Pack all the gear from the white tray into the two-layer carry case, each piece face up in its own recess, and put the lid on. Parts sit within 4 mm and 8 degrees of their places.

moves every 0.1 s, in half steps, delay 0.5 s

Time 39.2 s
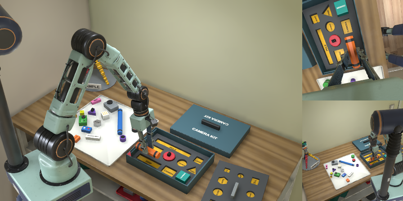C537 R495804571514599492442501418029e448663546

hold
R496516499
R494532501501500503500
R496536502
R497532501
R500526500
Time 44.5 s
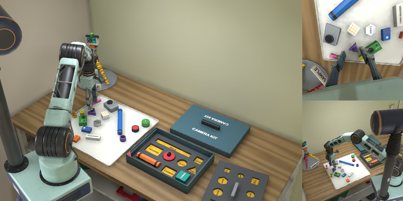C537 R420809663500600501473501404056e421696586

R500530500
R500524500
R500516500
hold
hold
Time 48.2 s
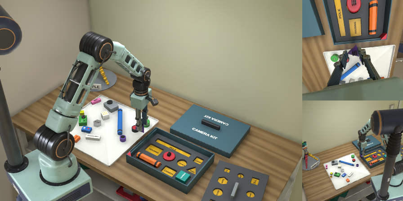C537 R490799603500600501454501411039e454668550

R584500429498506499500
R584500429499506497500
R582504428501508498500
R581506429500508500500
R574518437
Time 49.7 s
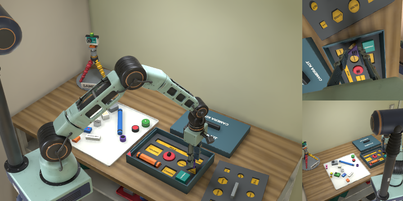C537 R544807558501600501442501419039e481681532

R503534502500498500500
R502530501
R500526500
R500520500
R500514500
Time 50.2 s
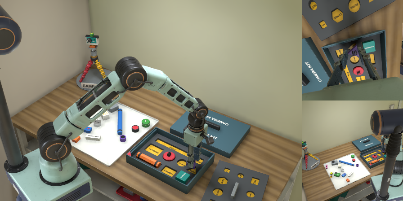C537 R544811558501600501442501419039e483684532

R500508500
R500504500
hold
hold
hold
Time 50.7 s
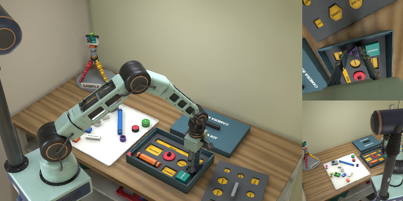C537 R544817559501600501442501418039e485687533

R500500500500500500511
hold
hold
hold
hold
hold
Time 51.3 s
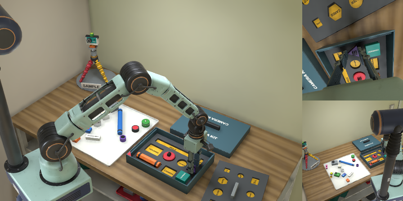C537 R544818559501600501442501418041e485688533

R500474500
R498450503
R484436523500498500500
R469438546500496500506
R454456568500494500500
R445478578499492502500
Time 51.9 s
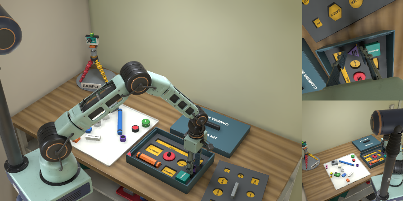C537 R544816559501600501442501418050e484686533

R440490585501492503500e474492531
R441494588502492501500e476494532
R441498583500490500500e474498538
R440500585500490500500
R441500588499492502500
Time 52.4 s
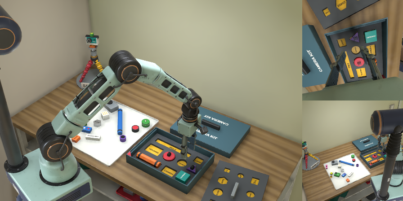C537 R535803572501600501446501416056e475678538

R442498586499492502500
R440500585502492501500
R440498585503492499500
R441498583500492500500
R442498586500490500500
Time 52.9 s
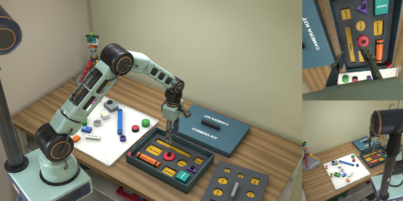C537 R518802596500600501453501412056e468678549

R442502586502490501500
R443504585502492501500
R448514574500494500500
R458524559
R478532533
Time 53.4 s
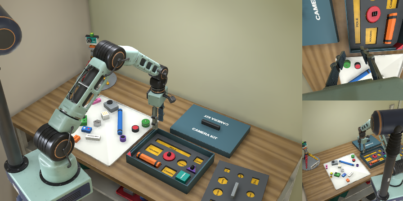C537 R501801619500600501461501408056e460681561

R492532512502498501500
R499518502
R500504500
hold
hold
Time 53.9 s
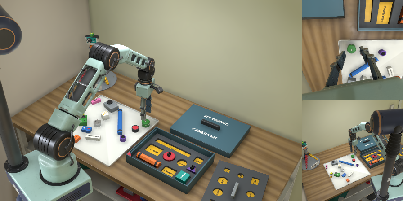C537 R489806637500600500465500406056e455689571

hold
R502518501501502498500
R503536502e510518507
R502540501e512522508
R502532501e506520509
R498526499e503514507
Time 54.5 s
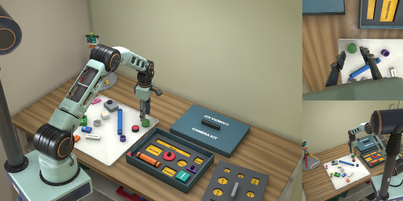C537 R489808637499600501466501406056e455691572

R500518500e501508503
R500508500e502504501
hold
hold
R500500500500500500475
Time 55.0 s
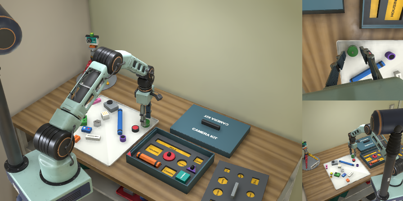C537 R490817637500600501465501406056e457696574

hold
hold
hold
hold
hold
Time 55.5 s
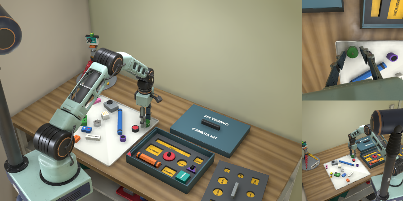C537 R489818637500600502465501406056e457696574

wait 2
R500476500
R501448498
R510426485
R520420467
R535436444
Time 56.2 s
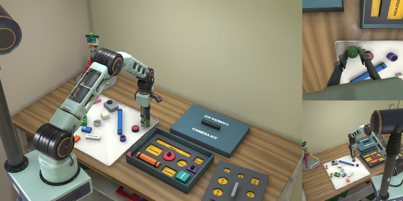C537 R489818638500600501465501406040e457696574

R547460423
R554480413
R553490410
R554498413
R555500412
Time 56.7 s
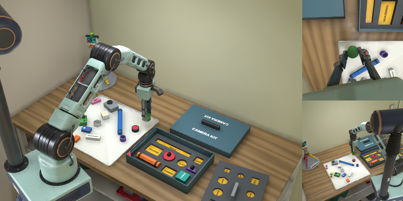C537 R493802633501600502465502406040e457684566

R556500410
R554498409e527488449
R553500410
R555500412
R555502412
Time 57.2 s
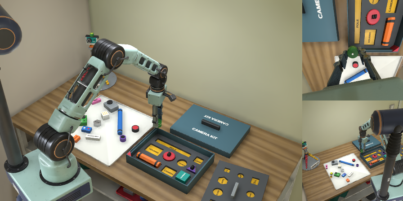C537 R507798609500600502465502406040e463676552

R552508412
R546520425
R536530442
R520534467
R505532489
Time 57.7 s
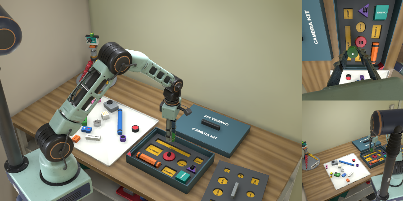C537 R523798584500600502465502406040e470674539

R501520498
hold
hold
hold
hold
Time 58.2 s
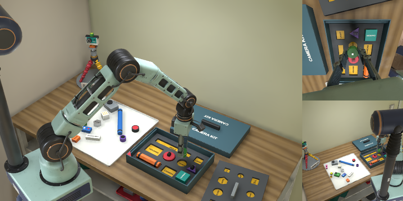C537 R532805568500600502465501406040e476677534

R499516502
R499532502
R500538500
R500532500
R498524499
R500520500
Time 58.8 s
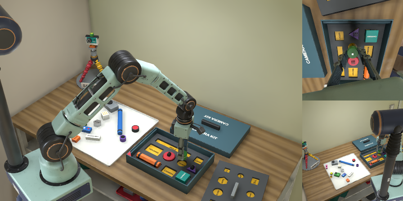C537 R532807568501600501465502406040e477678535

R500516500
R500510500
hold
hold
hold
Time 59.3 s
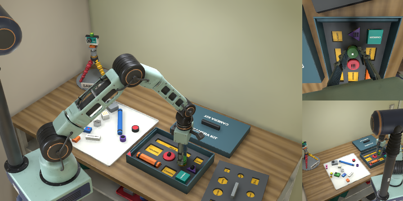C537 R532816569501600501465501406040e480683537

R500500500500500500511
hold
hold
hold
hold
hold
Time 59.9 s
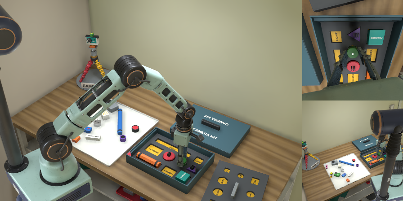C537 R532818569501600501465501406040e481684537

R500474500
R495446504
R475434522500494500500
R454440544500488500500
R434460559500484500500
R423478568500482500500e464476521
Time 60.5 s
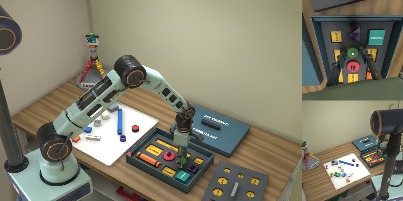C537 R532817568500600501465501406052e480683537

R418492575499480502500
R419498573499478502500
R419498573500478500500
R416498574500480500500
R418498572500480500500
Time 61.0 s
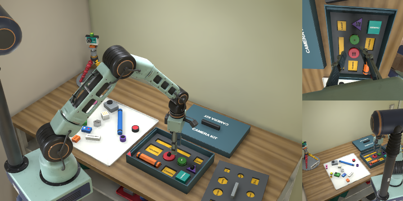C537 R520803578501600502474502403052e469672539

R416500574500478500500
R418500572500478500500
R420500572501480503500
R419498573502480501500
R419498573500480500500e472512534
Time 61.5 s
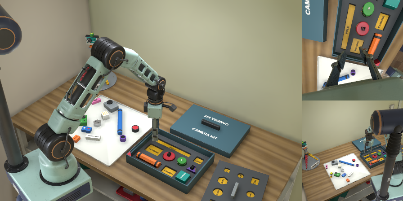C537 R498802599501600501494501400052e459671549

R416498574500478500500e474516535
R418500572500478500500e473520537
R418500572500480500500e469520539
R416500574502480501500
R419502573502478501500
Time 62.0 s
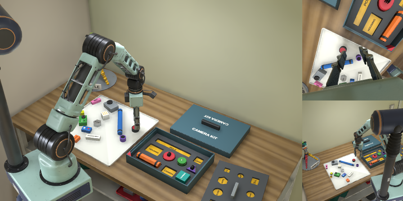C537 R475801619501600501514501401052e450673559

R421504570500480500500
R428514565501484498500
R440524554503490499500
R464530531502496501500
R488532511
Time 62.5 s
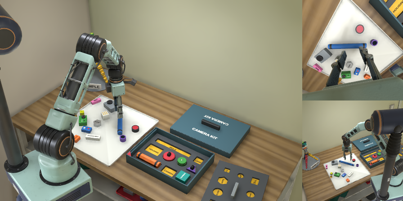C537 R452801639500600501534501406052e442679571

R499520502
hold
R502500501
hold
hold
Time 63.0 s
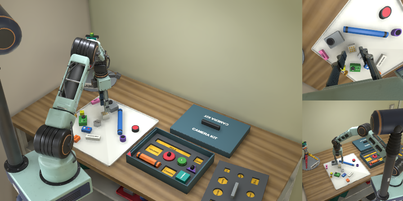C537 R436807652500600501543500410052e435689580

hold
R498514499
R498530499500502500500
R501534498
R501528498
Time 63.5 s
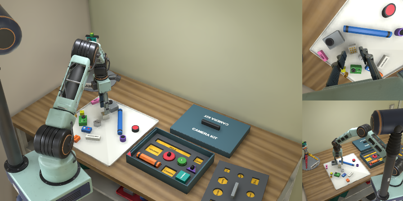C537 R436809653500600501543501410052e436689580

R500522500
R499514502
R500508500
hold
hold
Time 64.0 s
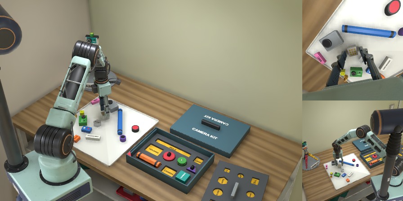C537 R436815652500600501542501409052e436692582

R500500500500500500474
hold
hold
hold
hold
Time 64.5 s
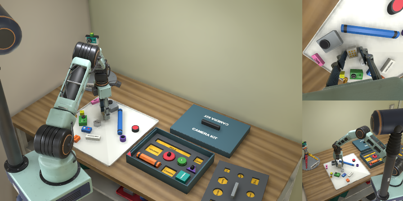C537 R436817652500600501542501409052e436694583

hold
hold
hold
R500474500
R503446499
